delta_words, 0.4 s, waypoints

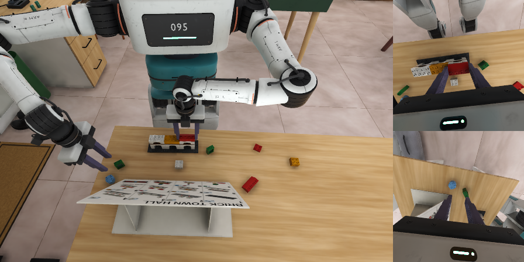R -329 632 288, 20 98 0, 1 0 100, 41. L -34 648 414, 0 100 0, 100 0 -1, 62. Base. Camera 741, 1 83 56, 100 -1 0

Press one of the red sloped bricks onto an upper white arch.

R right 0 L down 16 close 10 B500500500
